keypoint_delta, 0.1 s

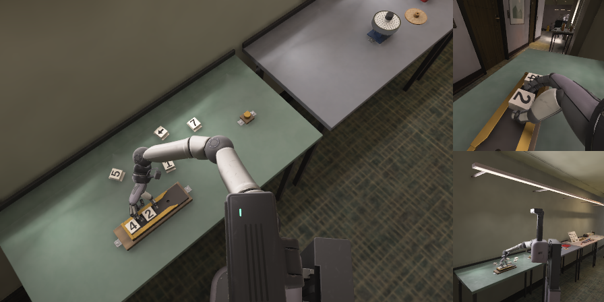R -275 1261 369, 46 71 -54, -76 0 -64, 50, tips 13 8 105, 20 70 105, 5 72 105, -8 34 55. Base. Camera 1311, 0 90 44, 100 0 0

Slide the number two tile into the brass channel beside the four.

R503483505501500497491500495t500499500i500500500m500502500r500500500 B500500500
